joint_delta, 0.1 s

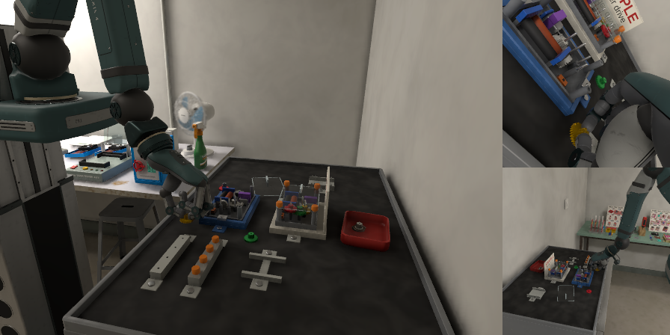R joints 21 36 135 -32 -24, 472 -161 15, 0 -26 -97, 100 -5 1, 0, tips 18 37 106, 19 56 107, 6 44 66. Torso joints 788. Base. Camera 711 -655 315, -21 92 -33, 97 23 1

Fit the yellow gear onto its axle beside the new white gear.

R498489502509501500t501504498i501495497m500500498 B500500500
